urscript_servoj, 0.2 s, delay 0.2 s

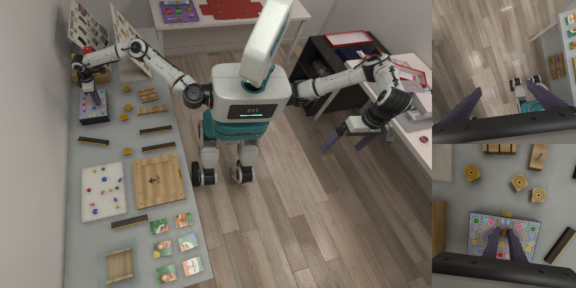R joints 70 138 -113 56 -56 70 169, -180 -746 69, 1 0 -100, 99 16 1, 23. L joints -18 140 49 87 139 -107 35, 379 276 425, 0 0 -100, 0 -100 0, 128. Torso joints 307. Base. Camera 748 -304 1121, -50 15 -85, 11 99 10
servoj([1.2271, 2.4151, -1.9716, 0.9826, -0.9687, 1.2275, 2.9569]) # right
rq_move(209) # right
servoj([-0.3125, 2.4503, 0.8489, 1.5271, 2.4222, -1.8591, 0.6087]) # left
rq_move(0) # left
set_torso([0.307])
set_base([0.000, 0.000, 0.0000])

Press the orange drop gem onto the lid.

servoj([1.1650, 2.4157, -1.9720, 1.0015, -0.9079, 1.2179, 2.9500]) # right
servoj([-0.3130, 2.4498, 0.8485, 1.5288, 2.4218, -1.8576, 0.6092]) # left
